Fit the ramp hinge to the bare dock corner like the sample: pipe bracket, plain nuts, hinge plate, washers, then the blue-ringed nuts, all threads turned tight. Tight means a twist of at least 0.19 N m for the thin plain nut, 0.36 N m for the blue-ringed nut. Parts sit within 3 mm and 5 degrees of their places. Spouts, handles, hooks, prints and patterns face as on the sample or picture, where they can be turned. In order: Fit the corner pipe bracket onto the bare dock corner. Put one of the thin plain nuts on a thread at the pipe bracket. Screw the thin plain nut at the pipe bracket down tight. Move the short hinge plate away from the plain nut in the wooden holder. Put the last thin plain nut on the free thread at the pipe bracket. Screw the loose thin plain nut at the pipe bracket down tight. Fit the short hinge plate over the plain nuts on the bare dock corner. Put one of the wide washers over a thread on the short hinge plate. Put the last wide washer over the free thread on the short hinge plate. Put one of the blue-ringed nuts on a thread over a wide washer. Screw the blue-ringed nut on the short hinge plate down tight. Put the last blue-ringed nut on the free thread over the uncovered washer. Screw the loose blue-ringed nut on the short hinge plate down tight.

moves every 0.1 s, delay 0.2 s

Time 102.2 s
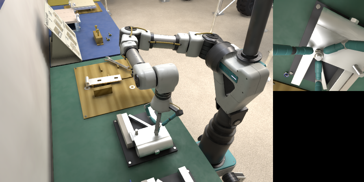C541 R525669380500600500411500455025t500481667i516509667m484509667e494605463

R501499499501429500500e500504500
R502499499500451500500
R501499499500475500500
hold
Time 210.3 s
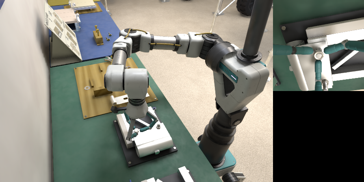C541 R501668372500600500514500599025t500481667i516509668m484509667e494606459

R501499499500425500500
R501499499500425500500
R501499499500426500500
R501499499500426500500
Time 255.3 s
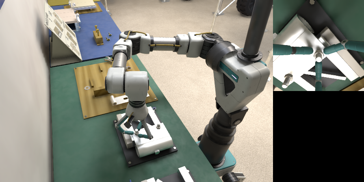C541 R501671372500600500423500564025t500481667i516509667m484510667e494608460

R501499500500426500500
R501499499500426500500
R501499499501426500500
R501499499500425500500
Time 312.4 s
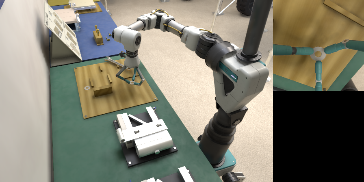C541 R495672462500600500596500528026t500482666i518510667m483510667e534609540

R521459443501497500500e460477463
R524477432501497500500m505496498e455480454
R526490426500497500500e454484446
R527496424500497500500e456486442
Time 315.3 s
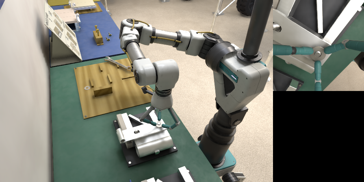C541 R525667380500600500592500539026t500481667i517510667m482509668e495596464

Ri497497498
hold
R501499499
hold
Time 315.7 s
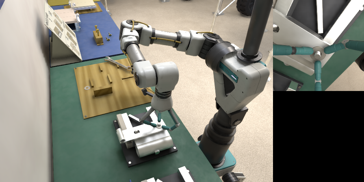C541 R525668380500600500592500539026t500481666i517509667m482509667e495597464

hold
hold
hold
hold
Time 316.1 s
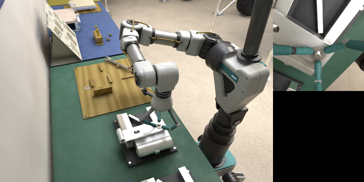C541 R525668380500600500592500539026t500481667i518509667m482509667e495597464

Rt500502499i498498499m503498498
R501499500t500501500i499500500m501499500
Rt500499500i501500500m499500500
Rt500498500i501501500m498501500
Rt500497500i502501500
Rt500494500i505503500m496503500
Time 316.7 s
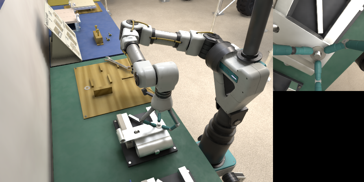C541 R525668380500600500592500539028t500480667i518509667m481509668e495597464

Rt500495501i504503500m497503500
hold
hold
hold
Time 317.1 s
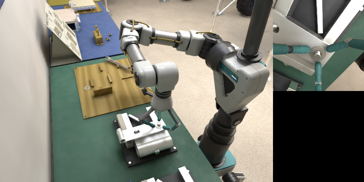C541 R525668380500600500592500539039t500474668i523513667m478513668e495597464

hold
hold
R501498499
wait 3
R500493500t500499500i501501500m499501500
R498485502t500498500i502502500m498501500
R492473508t500498500m498501500
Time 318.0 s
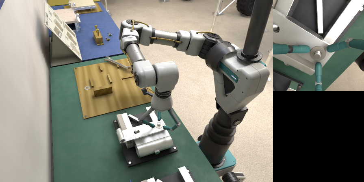C541 R525668380500600500592500539039t500474668i523513667m477513668e495597464

R485466514500499500500
R471467526500498500500
R459474537500496500500
R449484546501496500500
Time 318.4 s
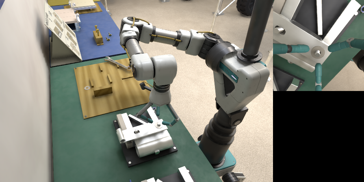C541 R521659383500600500592500540044t500472668i525514668m475514668e496593470

R445492550501495500500
R444497550501495501500
R444499550501495501500e514509549
R444499550500495501500e515507543
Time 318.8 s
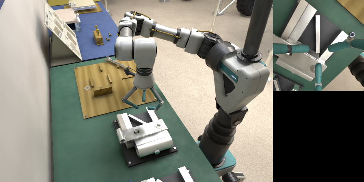C541 R503654399501600500590499544044t500472668i525515668m475514668e499595489

R443498550500495501500
R443499550501494501500
R444499549501494501500
R444499549501494501500
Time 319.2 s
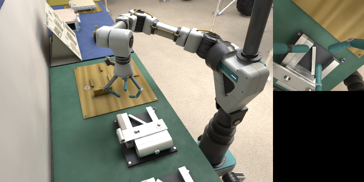C541 R483654417500600499587500550044t500472668i525515668m475514668e504598503

R444498549500494501500
R444498550500494501500
R444499550501495501500
R444501550501495501500
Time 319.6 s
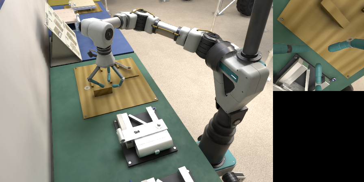C541 R462654434500600499583500556044t500472668i525515668m475514668e507600509

R445505549501495501500e499499498
R449517545501495501500e497505496
R456530539500495501500e495511495
R469542528500496501500
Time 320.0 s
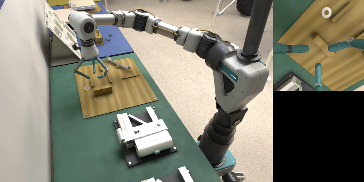C541 R442655451501600500579500561044t500472668i525515668m475514668e507600509

R480545518
R491537509
R497526503501499501500
R499513501
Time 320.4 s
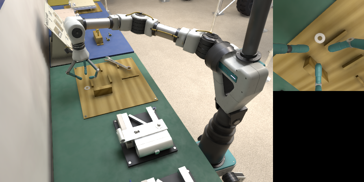C541 R431669461501600499577500564044t500472668i525515668m475514668e506606509

R501505500
hold
hold
hold
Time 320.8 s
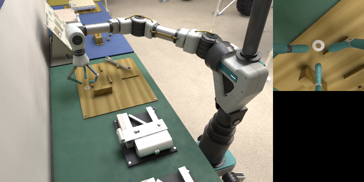C541 R430675462500600500576500565044t500472668i525515668m475514668e506608509

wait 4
R502497499
hold
hold
R501499499
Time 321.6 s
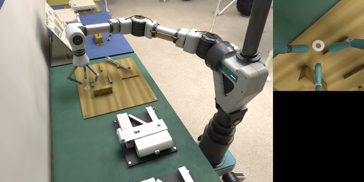C541 R430674462500600500576500565044t500472668i525515668m475514668e506608509

R501499499
R501502499
R501508499
R501518499
R501527499
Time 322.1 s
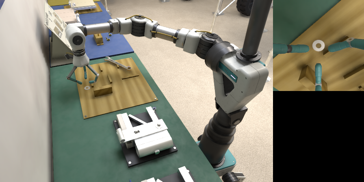C541 R430675462500600500576500565044t500472668i525515668m475514668e506608509

R502529499
R502523500
R502514500
hold
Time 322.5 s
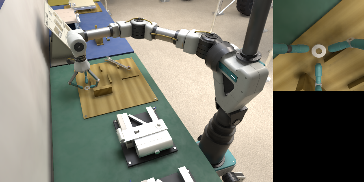C541 R430685462500600500576499565044t500472668i525515668m475514668e506612509

R501501499
hold
R501500499500500500500t500499501
hold
Rt500504501i496497500m505498500
hold
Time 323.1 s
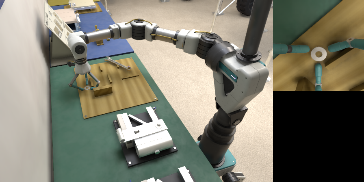C541 R430686462500600500576500565043t500473667i525515668m475514668e506613509

Rt500505500i496497500m504498500
Rt500505500i496498500m504497500
R502499500i496498500m504497500
Rt500504501i496498500m504497500
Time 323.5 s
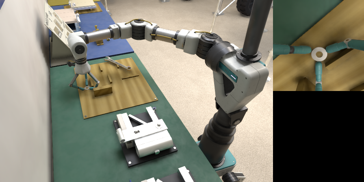C541 R430687461500600500576500565031t500479667i520511667m481511667e506613509

Rt500504501i500501500m499501500
Rt500501499i497499498m503499498
Rt500502498i495497497m505497497
hold
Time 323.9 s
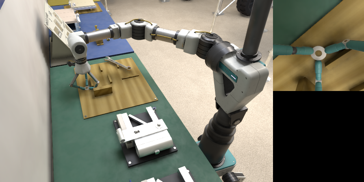C541 R430686462500600500576500565027t500483667i518511668m482510667e506613509

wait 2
R502493499
R503486498
R503473497
R504461495
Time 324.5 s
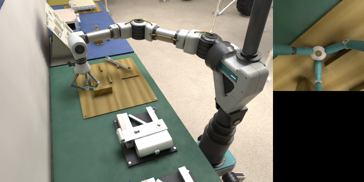C541 R430686462500600500576500565026t500481667i518510667m483509667e506612509

R506447493500498500500
R509437489500496500500
R517435479500492500500
R527441467500489500500
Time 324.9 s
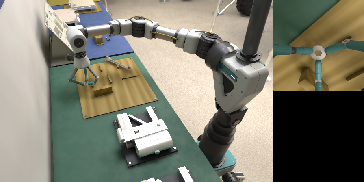C541 R431672460500600500575500566026t500481667i518511667m483509667e506606509

R537459454501487500500
R544476445501487500500e497491491
R548489439500487499500e495494488
R549495438500487499500t500504498i497496498m503498499
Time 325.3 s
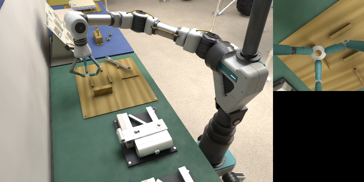C541 R440654448499600500566500575026t500481667i518511667m484509667e506600506

R550498438500487499500
R549499437500486499500
R550499437499486499500
R550499437499486499500
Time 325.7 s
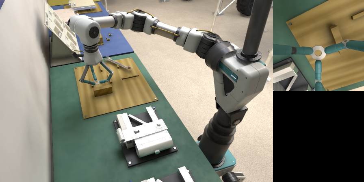C541 R457652427499600501554500584026t500481667i518510667m483509667e503598500

R550499438499486500500
R549499438500487500500e488496459
R549499438500488500500e489495455
R549500437500489500500e491494453
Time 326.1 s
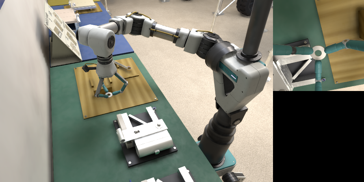C541 R474652406500600500538500592026t500481667i518510667m483509667e499597487

R549503438499489499500
R547508442499490499500
R539517452499492499500
R529524464500494500500
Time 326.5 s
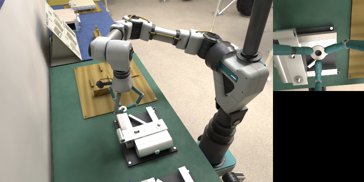C541 R491653384500600500525500597026t500481667i518510667m483509667e496595469

R518524478
R510519488
R505511496499499500500
hold
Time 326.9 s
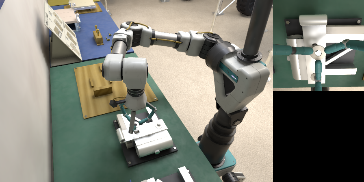C541 R501661372500600501519499598026t500481667i518510667m483509667e495599460

hold
R501499499
hold
hold
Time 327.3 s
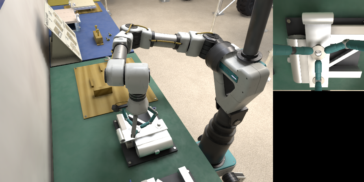C541 R502663372500600500518500598026t500481667i518510667m483509667e495600460

R501501500
R501503500
R501505500
R502505500
R502505500
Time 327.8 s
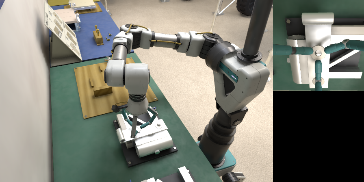C541 R501664372500600500518500598026t500481667i518510667m483509667e495600460

R502505499i496497499m503497498
R501506499
R501506499
R501505499
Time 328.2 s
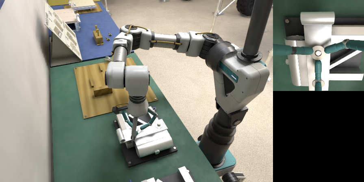C541 R502666372500600500518500598026t500481667i518510668m483509667e495602460

R501504499
R501503499
hold
hold
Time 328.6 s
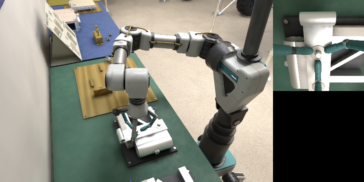C541 R502668372500600500518500598026t500481666i518510668m483509667e495602460

Rt500502499i497498499m503498499
Rt500501500i499499500m501499500
Rt500499500i501500500m500501500
Rt500498500i501501500m499501500
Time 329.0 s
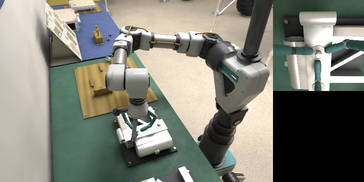C541 R502668372500600500518500598026t500481666i518510668m483508667e494603460

R501500500t500497500i502501500m498502500
Rt500497500i503502500m497502500
Rt500495501i505503501m495503500
hold
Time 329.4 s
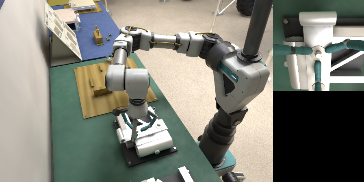C541 R502668372500600500518500598031t500479666i520511667m481510667e494603460

Rt500497501i504503500m498502500
Rt500498501
Rt500498501
Ri499500500
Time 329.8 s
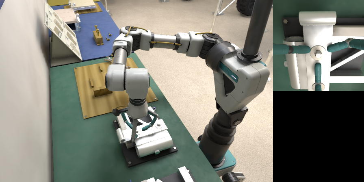C541 R502668372500600500518500598040t500475667i524514667m477513667e494603460

Rt500498501i498499500
R501499499
hold
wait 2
Rt500499501
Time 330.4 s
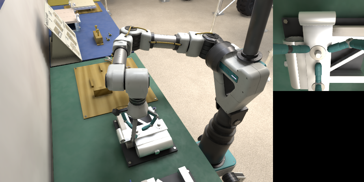C541 R501668372500600500518500598040t500474667i523513667m477513667e494603460

R501500499
hold
hold
R502494501t500505500i496497500m504498500
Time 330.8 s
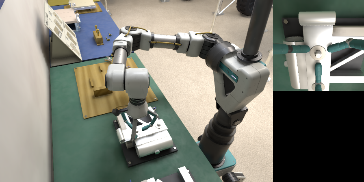C541 R501668372500600500518500598040t500474668i523513667m477513667e494603460

R503487504
R506474510500497500500t500505499i496498500m504498500
R510465519500493500500t500503499i497498499m504498499
R518465535501486500500t500501500i499500500m501500500
R524472550501480500500
